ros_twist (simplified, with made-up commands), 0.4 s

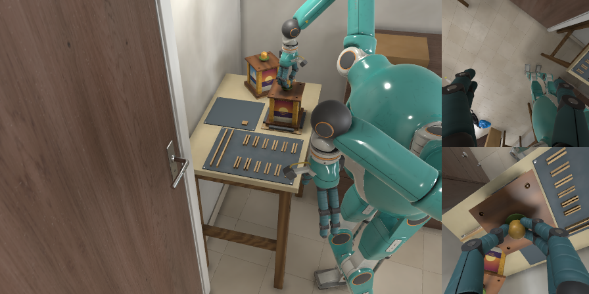R 199 -471 191, 0 0 -100, 81 58 0, 17, tips 0 -17 146, 12 16 146, -12 19 147. L 398 351 417, 0 -1 -100, 0 -100 1, 126, tips 0 75 145, 12 -74 147, -12 -74 147. Base. Camera 671 896 1111, -10 -74 -66, -98 17 -5

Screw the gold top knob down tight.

right_twist: {linear: {x: 0.000, y: 0.000, z: -0.001}, angular: {x: 0.00, y: 0.00, z: -0.06}}
right_gripper: {position: 0.021}
right_thumb: {thumb_x: 0.000, thumb_y: -0.036, thumb_z: 0.010}
right_index: {index_x: 0.000, index_y: 0.021, index_z: 0.005}
right_middle: {middle_x: 0.000, middle_y: 0.025, middle_z: 0.005}
left_twist: {linear: {x: 0.000, y: 0.000, z: 0.000}, angular: {x: 0.00, y: 0.00, z: 0.00}}
left_gripper: {position: 0.126}
left_thumb: {thumb_x: 0.000, thumb_y: 0.000, thumb_z: 0.000}
left_index: {index_x: 0.000, index_y: 0.000, index_z: 0.000}
left_middle: {middle_x: 0.000, middle_y: 0.000, middle_z: 0.000}
cmd_vel: {linear: {x: 0.000, y: 0.000}, angular: {z: 0.000}}
